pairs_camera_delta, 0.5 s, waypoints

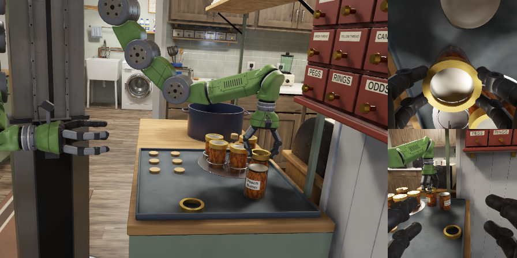R -228 17 815, 96 -2 28, 28 26 -92, 80, tips 18 -48 146, 18 48 146, -18 48 146, -18 -49 147. L 229 80 1120, -6 96 27, -99 -9 7, 55, tips 19 35 146, 18 -36 146, -18 -36 146, -18 35 146. Base. Camera 485, 7 -96 -27

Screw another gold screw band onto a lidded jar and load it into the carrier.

R: position x=+0 y=+0 z=+0 grip=+1 thumb thumb_x=+0 thumb_y=+0 thumb_z=+0 index index_x=+0 index_y=+0 index_z=+0 middle middle_x=+0 middle_y=+0 middle_z=+0 ring ring_x=+0 ring_y=+0 ring_z=+0 | L: position x=-1 y=+11 z=+3 rotation rx=+0.0 ry=+0.0 rz=-0.1 grip=-15 thumb thumb_x=-1 thumb_y=-26 thumb_z=-8 index index_x=+0 index_y=+38 index_z=-13 middle middle_x=+0 middle_y=+38 middle_z=-14 ring ring_x=+0 ring_y=-37 ring_z=-13 | base forward=+0 left=+0 turn_left=+0.0
